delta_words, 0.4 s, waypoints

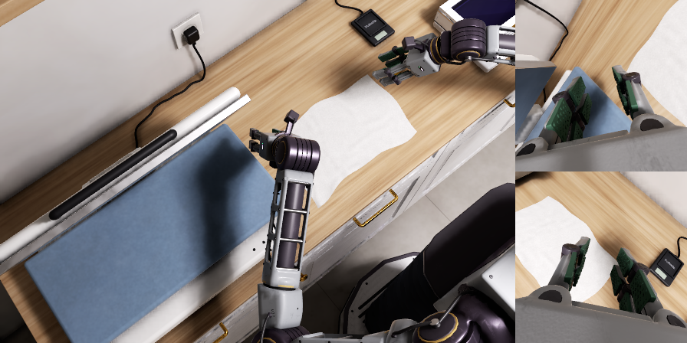R 277 1212 768, -63 76 18, 35 7 93, 45. L -33 1225 581, -32 78 53, 95 31 11, 45. Camera 1377, -4 93 38, 100 4 0

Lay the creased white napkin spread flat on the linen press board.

R left 1 down 57 away 30 tipaway 2 cw 6 tipright 1 L right 32 down 30 away 48 tipaway 6 ccw 13 tipright 9
